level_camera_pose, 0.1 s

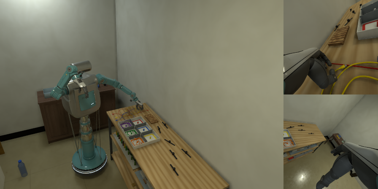R -470 767 1464, 0 100 0, 73 0 -68, 96, tips 15 -12 123, 21 106 124, 4 106 125. L 11 1387 2224, -2 98 -18, -96 3 26, 4, tips 17 -33 107, 18 -61 108, 6 -44 74. Base. Camera 1406, 1 46 89, 100 -3 0
R382692616500600500573500432096t500500500i500500500m500500500 L503847806498598482404503526004t500500500i500500500m500500500 B500500500

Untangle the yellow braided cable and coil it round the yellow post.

L503848807498598483403502526004t500501500m500500501
